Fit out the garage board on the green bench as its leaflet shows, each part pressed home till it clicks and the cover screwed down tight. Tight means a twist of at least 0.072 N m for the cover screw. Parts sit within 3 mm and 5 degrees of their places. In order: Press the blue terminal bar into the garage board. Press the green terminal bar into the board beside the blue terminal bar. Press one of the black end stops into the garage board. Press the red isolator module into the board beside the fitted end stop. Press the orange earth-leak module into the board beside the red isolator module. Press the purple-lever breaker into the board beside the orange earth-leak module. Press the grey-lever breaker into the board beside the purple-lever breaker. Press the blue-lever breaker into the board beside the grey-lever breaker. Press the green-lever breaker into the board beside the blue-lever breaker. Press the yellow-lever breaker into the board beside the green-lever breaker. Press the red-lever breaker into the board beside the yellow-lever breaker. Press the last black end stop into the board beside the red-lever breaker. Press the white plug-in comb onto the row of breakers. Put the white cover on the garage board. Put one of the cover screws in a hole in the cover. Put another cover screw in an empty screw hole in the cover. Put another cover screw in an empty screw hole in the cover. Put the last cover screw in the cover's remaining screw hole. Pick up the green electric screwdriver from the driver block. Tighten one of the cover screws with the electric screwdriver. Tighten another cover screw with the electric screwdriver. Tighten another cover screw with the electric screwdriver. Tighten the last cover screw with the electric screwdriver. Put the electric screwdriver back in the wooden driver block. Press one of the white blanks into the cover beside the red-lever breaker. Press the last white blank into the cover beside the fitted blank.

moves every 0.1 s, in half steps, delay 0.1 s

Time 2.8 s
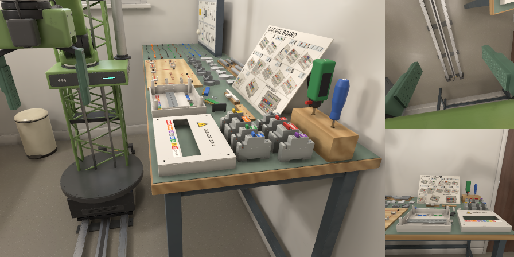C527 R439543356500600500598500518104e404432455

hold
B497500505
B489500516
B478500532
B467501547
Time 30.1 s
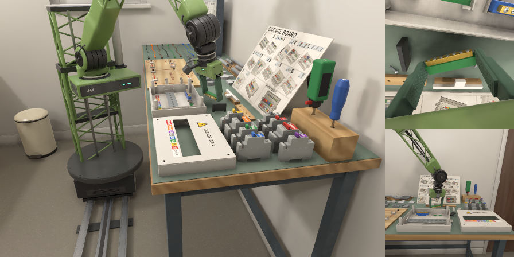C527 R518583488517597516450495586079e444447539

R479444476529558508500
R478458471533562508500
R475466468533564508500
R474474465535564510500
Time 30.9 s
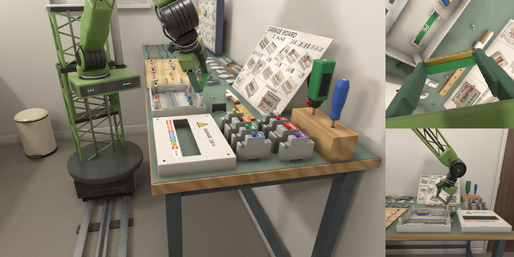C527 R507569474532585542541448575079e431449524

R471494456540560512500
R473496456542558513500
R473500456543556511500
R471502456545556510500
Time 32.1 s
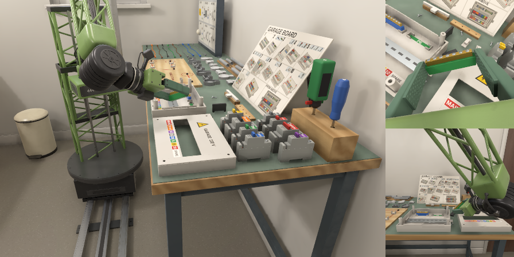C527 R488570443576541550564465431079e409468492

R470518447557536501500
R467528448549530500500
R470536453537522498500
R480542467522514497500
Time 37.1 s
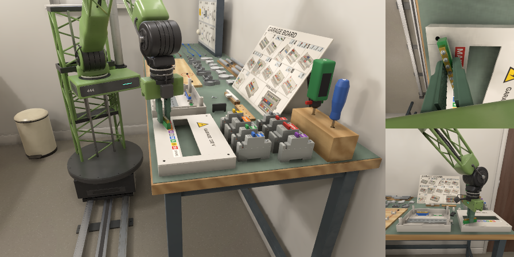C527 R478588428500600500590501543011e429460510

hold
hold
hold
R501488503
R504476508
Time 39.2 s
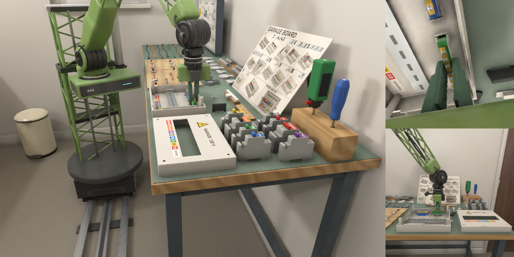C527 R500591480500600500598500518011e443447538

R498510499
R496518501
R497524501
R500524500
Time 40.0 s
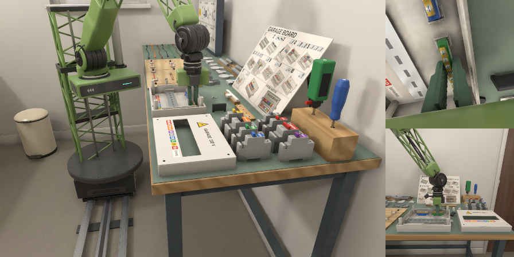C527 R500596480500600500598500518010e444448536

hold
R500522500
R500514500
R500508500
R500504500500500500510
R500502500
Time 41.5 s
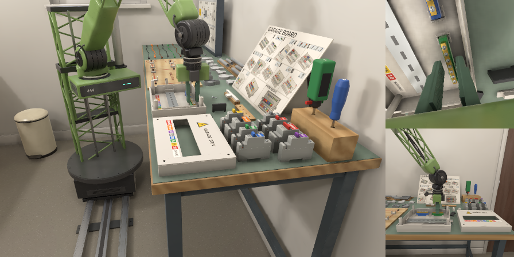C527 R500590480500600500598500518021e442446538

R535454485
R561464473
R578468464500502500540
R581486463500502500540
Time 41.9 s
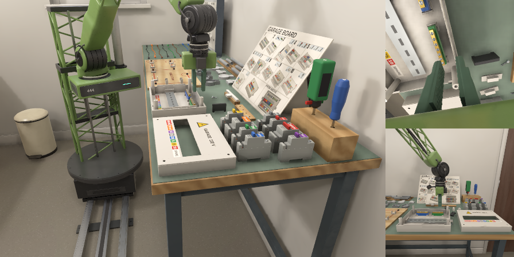C527 R510579475500600500598500518021e445447539

R571504468500502500539
R550528478
R530544487
R513538494
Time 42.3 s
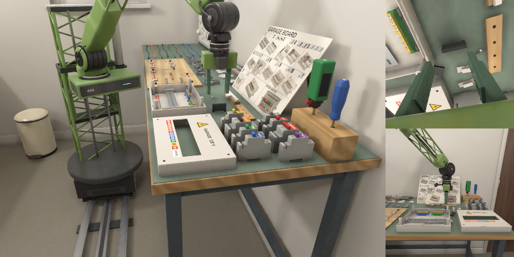C527 R523581469500600500599500516062e453456535

R505526498
R500512500
R500504500
hold
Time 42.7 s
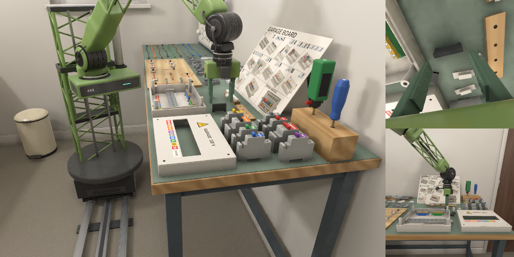C527 R524586469500600500599500516062e454458533

hold
R499516504
R498532506
R499536504
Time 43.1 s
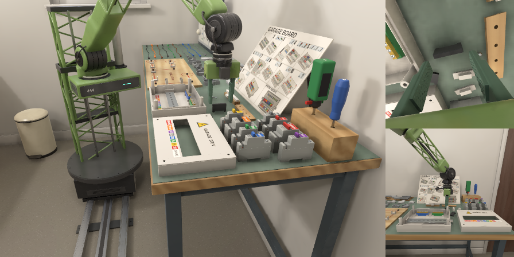C527 R524587469500600500599500516062e454458533

R499526502
R500516500
hold
hold
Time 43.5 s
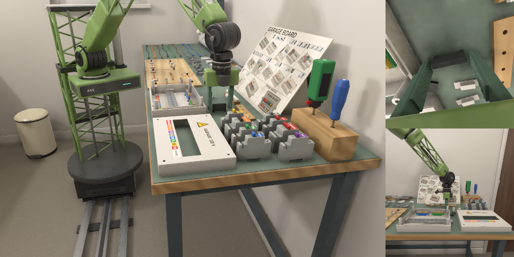C527 R524594469500600500599500516062e456460532

R500498500499500502480
R500500500
hold
hold
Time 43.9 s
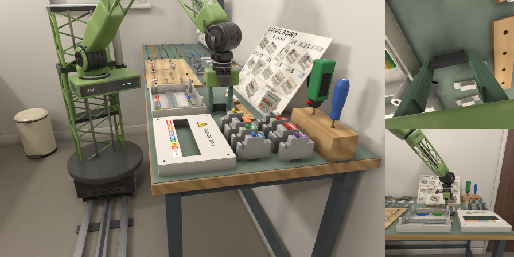C527 R524593469499600500599501516050e456460532

hold
hold
R500500500500500500492
hold
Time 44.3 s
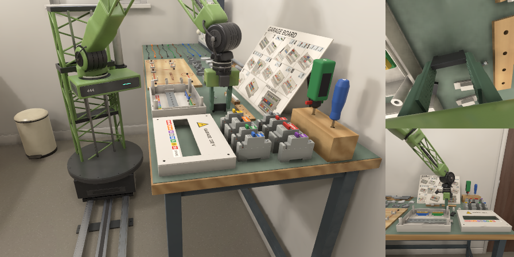C527 R524593469499600500599501516049e456460532

hold
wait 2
R500486500
R496470505
R481452519
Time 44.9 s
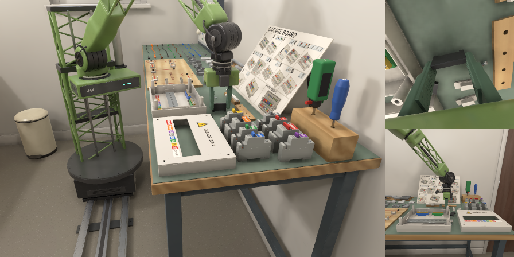C527 R524591469499600500599501516049e455459533

R462446535
R438450556
R421466574
R414480582
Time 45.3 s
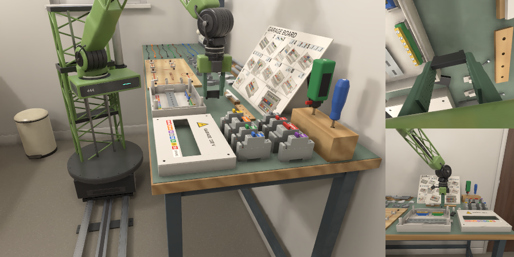C527 R514581479500600499599500516049e445445543

R411490583502498501500
R411498583
R411502583
R414510580
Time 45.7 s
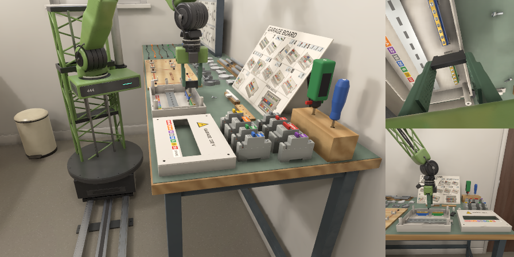C527 R494579497500600500598500517049e433432554

R420516576
R436526560
R453532543500498500500
R476532521
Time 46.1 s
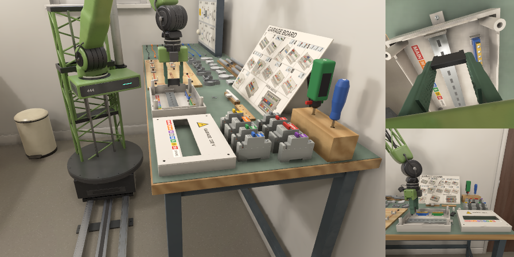C527 R478584512500600500598500517049e427428559

R491524507
R499514502
hold
hold
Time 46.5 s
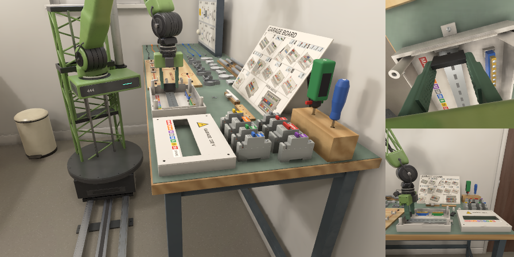C527 R476588514500600500598500518049e429429558

hold
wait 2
R501500498
hold
hold
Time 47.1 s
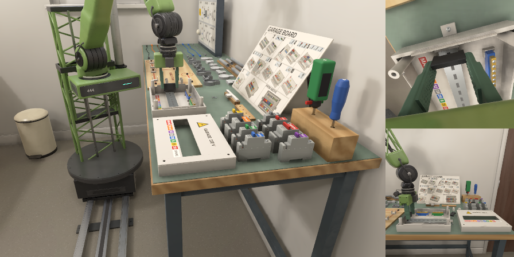C527 R476588514500600500598500518049e429429558

hold
R499510504
R497518509
R497522508
R499522504502500501500
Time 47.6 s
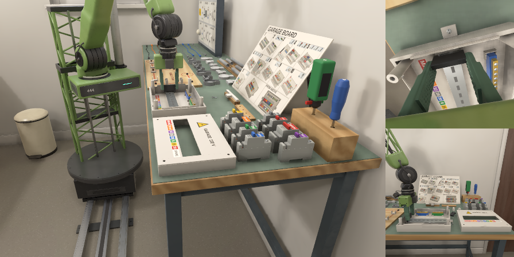C527 R476590515500600500598500518049e430429557

R500524500
R500526500
R500528500
hold
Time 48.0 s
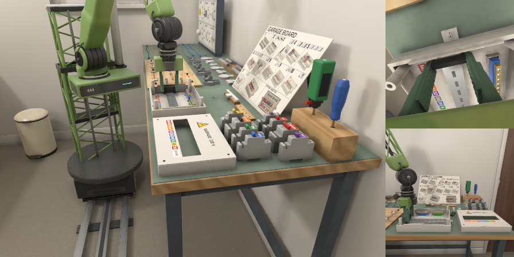C527 R476592515500600500598500518049e431430556

hold
R500522500
R500514500
R500508500
R500504500500500500513
hold
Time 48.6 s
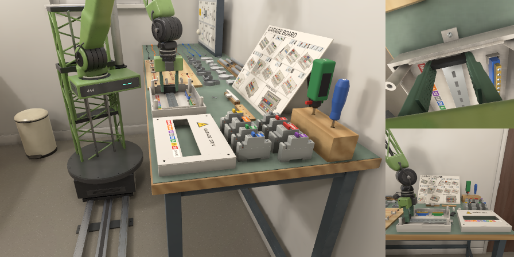C527 R476592515500600500598500518050e431430556

R500502500
hold
hold
hold
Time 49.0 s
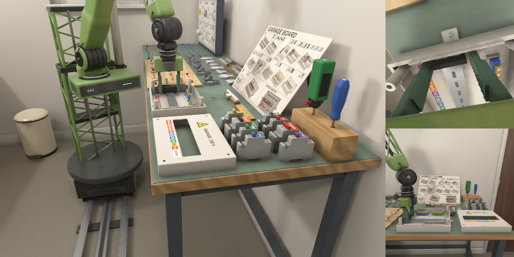C527 R476592515500600500598500518062e431430556

R500482500
R500462500
R500438500
R501428498
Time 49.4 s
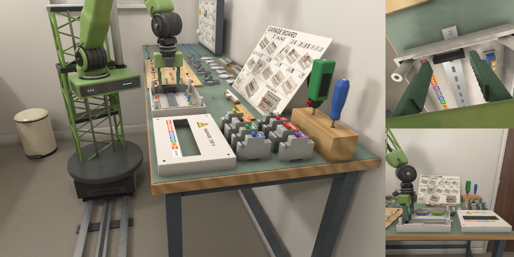C527 R476584515500600500598500518062e427427560

R500440500
R500464500
R502484501
R500494500
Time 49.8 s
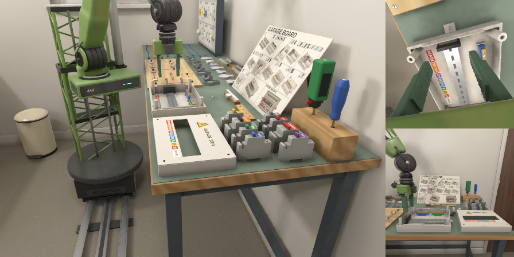C527 R476575515500600500598500518062e421423565

hold
hold
B501499501
B507496507
B520491519
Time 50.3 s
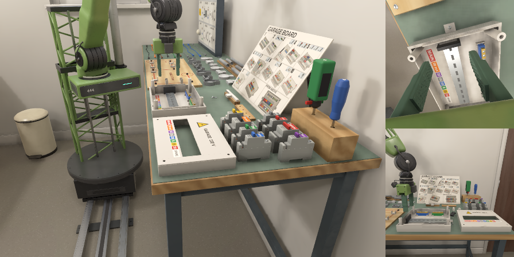C527 R476575515500600500598500518062e422423564

B533485532
B543479542
B548474549
B550471551
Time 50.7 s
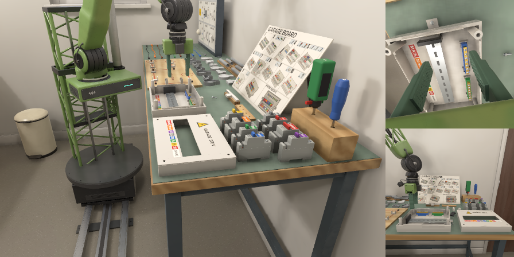C527 R491575512500600500596500529062e433423554

B547471549
B540473544
B530478534
B519485522
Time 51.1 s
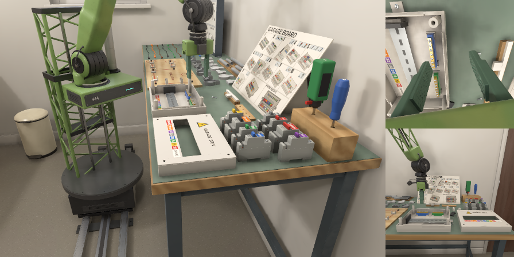C527 R508575510500600500591500542062e444423543

B508494509
hold
hold
hold
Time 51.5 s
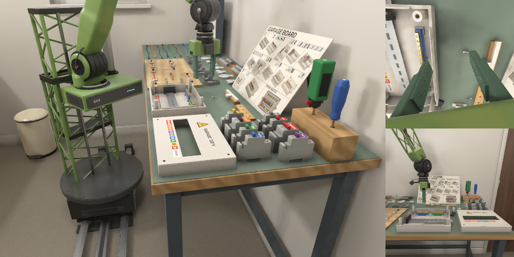C527 R511575510500600500590500544062e445423542

hold
hold
R507500487
R514500471
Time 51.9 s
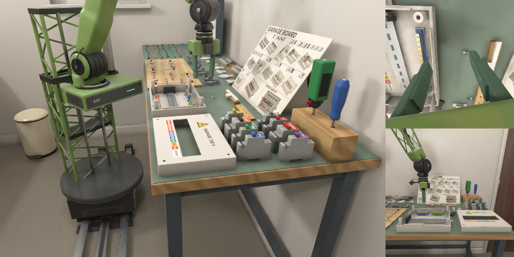C527 R511575509500600500590500544062e445423542

R528502444500502500500
R538500422500504500493
R547500404500506500500
R552500395500508500500
